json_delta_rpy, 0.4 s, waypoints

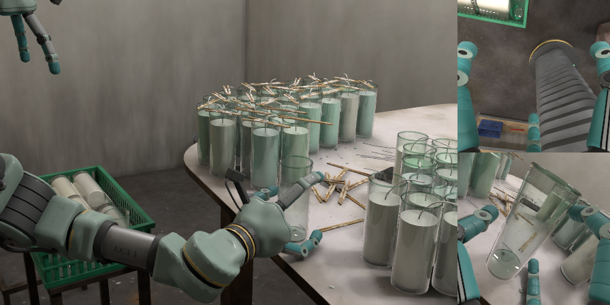R 514 -567 72, 94 -34 5, -34 -94 0, 101, tips 0 -57 146, 49 28 147, -54 31 146. L 499 -33 265, 0 0 -100, 0 -100 0, 142, tips 0 82 147, 71 -41 147, -71 -41 147. Camera -275 -727 453, 88 32 -35, 34 -94 1

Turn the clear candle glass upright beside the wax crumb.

{"right": {"position": {"x": -68.0, "y": 25.0, "z": 24.8}, "rotation": {"roll": 0.0, "pitch": -0.2, "yaw": 0.0}, "grip": 0.78, "thumb": {"thumb_x": 0.0, "thumb_y": -6.6, "thumb_z": 0.0}, "index": {"index_x": 5.5, "index_y": 3.4, "index_z": 0.0}, "middle": {"middle_x": -0.9, "middle_y": 1.0, "middle_z": 0.3}}, "left": {"position": {"x": -0.3, "y": 0.4, "z": 0.2}, "rotation": {"roll": -0.1, "pitch": -0.1, "yaw": 0.0}}}
